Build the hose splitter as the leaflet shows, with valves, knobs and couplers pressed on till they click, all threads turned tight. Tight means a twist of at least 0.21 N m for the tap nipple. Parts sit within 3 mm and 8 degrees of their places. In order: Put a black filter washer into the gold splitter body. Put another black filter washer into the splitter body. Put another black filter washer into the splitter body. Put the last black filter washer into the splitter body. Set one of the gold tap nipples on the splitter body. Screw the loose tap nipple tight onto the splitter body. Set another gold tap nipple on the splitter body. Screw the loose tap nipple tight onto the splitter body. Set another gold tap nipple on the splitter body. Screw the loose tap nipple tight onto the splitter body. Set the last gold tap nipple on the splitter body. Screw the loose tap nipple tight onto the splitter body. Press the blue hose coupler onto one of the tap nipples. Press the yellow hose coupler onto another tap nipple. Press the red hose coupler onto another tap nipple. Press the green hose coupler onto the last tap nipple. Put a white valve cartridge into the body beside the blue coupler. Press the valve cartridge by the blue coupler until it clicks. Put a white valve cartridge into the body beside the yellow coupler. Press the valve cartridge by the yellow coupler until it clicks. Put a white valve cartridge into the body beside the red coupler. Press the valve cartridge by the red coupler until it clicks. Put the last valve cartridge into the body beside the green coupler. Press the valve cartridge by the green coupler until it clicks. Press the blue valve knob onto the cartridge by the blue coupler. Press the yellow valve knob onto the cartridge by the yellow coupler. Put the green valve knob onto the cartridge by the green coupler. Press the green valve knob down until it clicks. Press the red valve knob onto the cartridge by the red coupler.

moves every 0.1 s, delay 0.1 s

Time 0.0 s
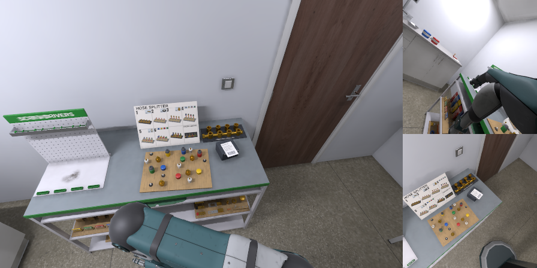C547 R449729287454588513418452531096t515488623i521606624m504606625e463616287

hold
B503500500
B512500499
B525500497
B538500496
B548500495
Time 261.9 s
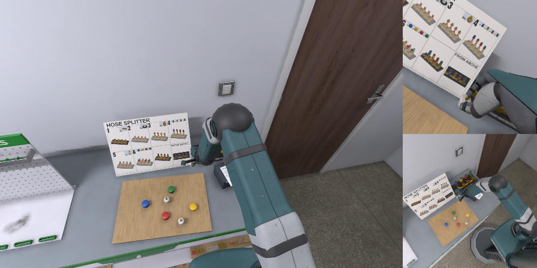C547 R494709400481598501494498600008t516532624i516565625m507545563e521581332

R542495532500509500500
R542495532500509500500
R542495532500509500500
R542495532500508500500
R542495532500508500500
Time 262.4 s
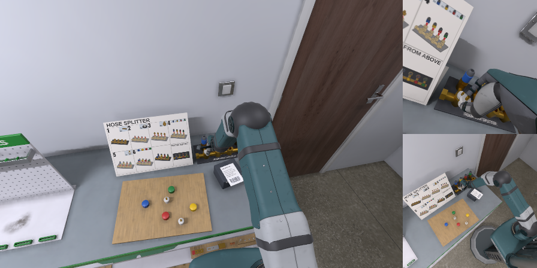C547 R513707415481598503509499600008t516532624i516565625m507545563e530583336

R536499526500506500500
R525507518501504500500
R514511509
R506507504500501500500
R502501500500500500500
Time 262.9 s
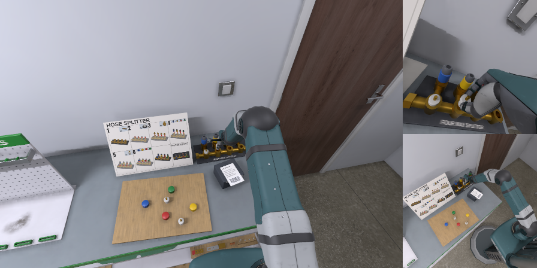C547 R525709425482598505517498599008t516532624i516565625m507545563e538589339

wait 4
R500500500
hold
hold
R501507501
R501513501
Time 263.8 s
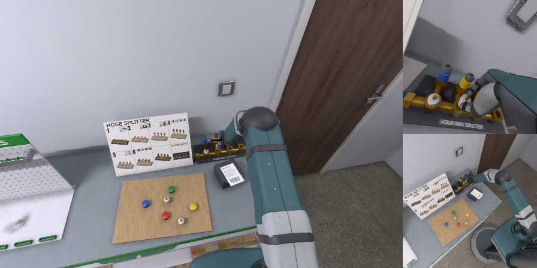C547 R526709425482598505517498599008t516532624i516565625m507545563e538589339

R501514501
R500512500
R500506500
hold
hold
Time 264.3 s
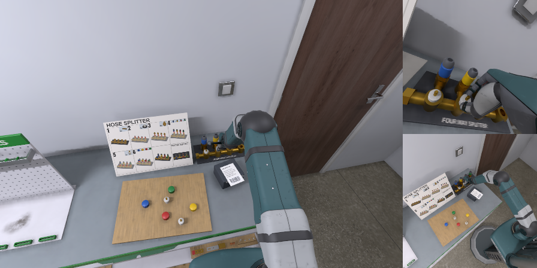C547 R526715425482598505517498599008t516532624i516565625m507545563e538594341

R501504500
R500508500
R500507500
hold
hold
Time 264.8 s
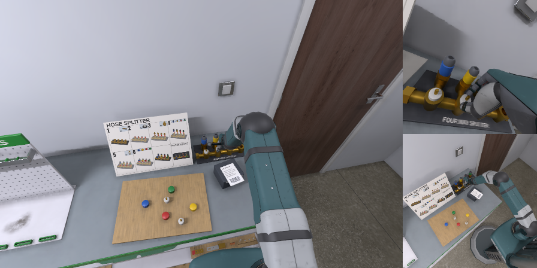C547 R526717425482598505517498599008t516532624i516565625m507545563e538595342

Rt502521492i503478492
Rt500501500i500499500
Rt500498500i500502500
Rt500497500i501504500
hold
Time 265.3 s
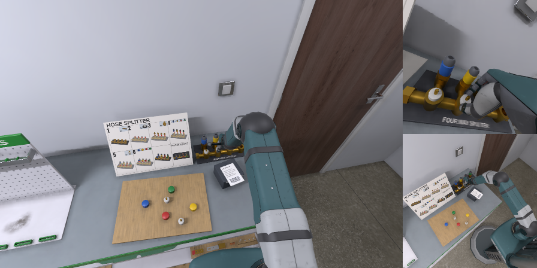C547 R526717425482598505517498599013t515529624i515568625m507545563e538595342

hold
Rt500496500i499500500m500499502
Rt500497500i499498500m500499506
R500496500m500500507
R500490500i500499500m500500506
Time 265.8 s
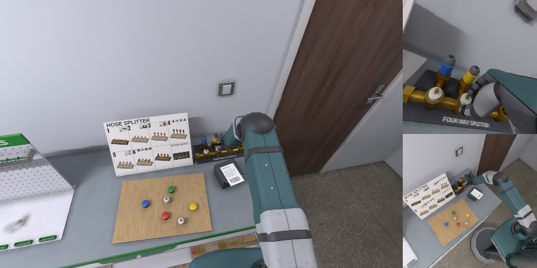C547 R526717425482598505517498599016t515525624i515568625m507544567e538596342

R500489500500498499500m500500502
R499492500500496497500m499500502
R499497500499496497500m499500502
hold
Rm500500502
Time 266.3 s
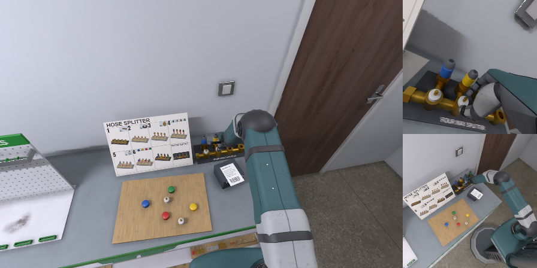C547 R526713425485599503513498599016t515525624i515568625m506544571e538593341

Rm500500502
Rm500500502
Rt500510500i500491500
Rt501510498i501491498m501500500
Rt500503500i500497500m500500501
Rt500502501i500497501
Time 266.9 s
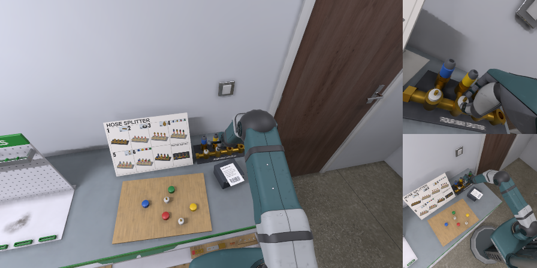C547 R526713425485599503513499599004t516533623i516560624m507543574e538593341

Rt500500501i500499501
Rt500503500i500497500
Rt501514496i502485495m500500498
Rt500501500i500499500m500501500
Rt500504499i501495499m500500499
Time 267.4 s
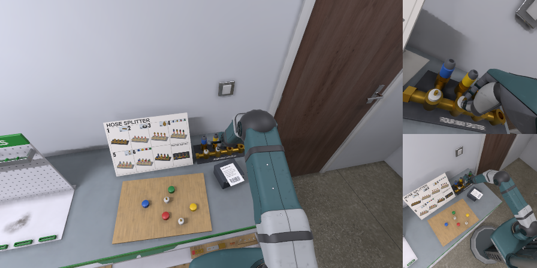C547 R526713425485599503513499599000t516537623i516555624m506543573e538593341

Rt499497501i499504501m500500501
hold
Ri499504501
R500504500
R500510500
